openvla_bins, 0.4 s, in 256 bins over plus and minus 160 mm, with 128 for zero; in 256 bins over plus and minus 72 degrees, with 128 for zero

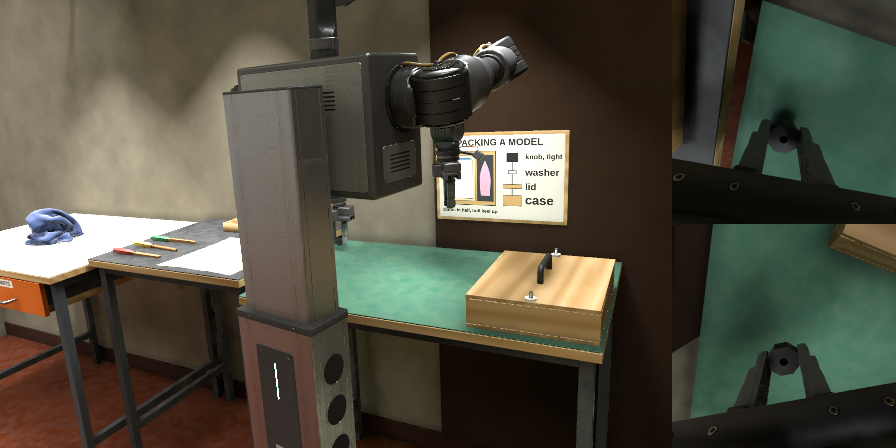R 329 -63 1607, 8 97 23, 3 23 -97, 30. L 12 55 1914, 7 97 24, 89 4 -45, 30. Base. Camera 535, -7 -97 -23

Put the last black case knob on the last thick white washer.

134 137 98 127 119 126 0 176 103 97 128 133 129 0 128 128 128
